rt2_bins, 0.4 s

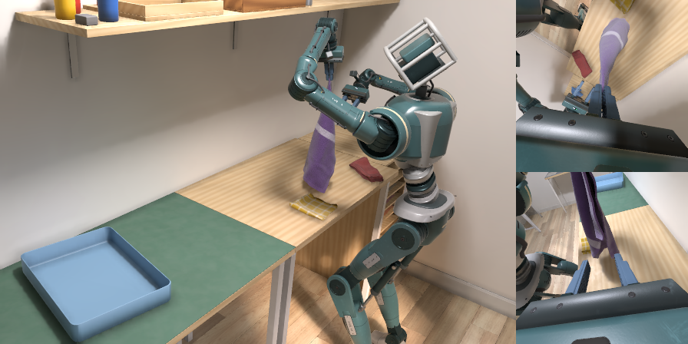R 392 -121 1100, -5 85 -53, 100 6 0, 45. L 382 55 1268, 1 -31 -95, 92 38 -11, 4. Base. Camera -640 1728 1723, 57 -71 -41, -76 -65 6

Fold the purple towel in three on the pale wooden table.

0 128 128 128 128 128 128 151 128 128 128 128 128 128 254 128 128 128
